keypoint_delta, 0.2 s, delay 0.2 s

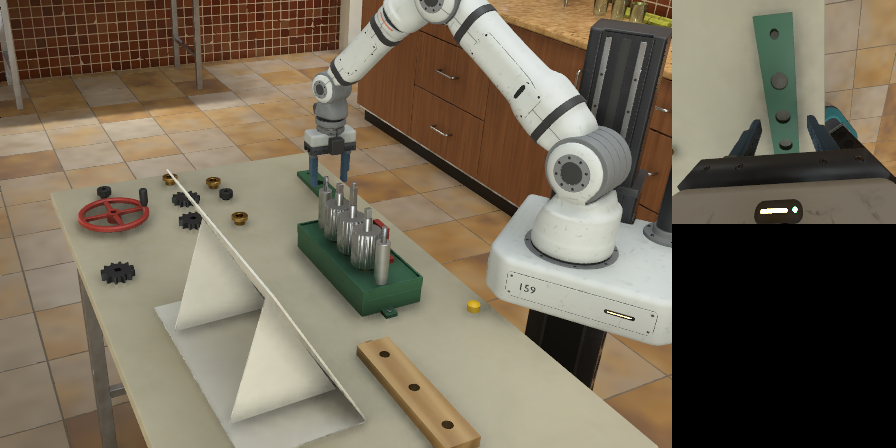R 11 730 1616, 0 100 0, 91 0 41, 65. Base. Camera 776, 2 47 89, 100 -4 0

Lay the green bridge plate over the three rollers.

R499531499500501500500501500 B500500500
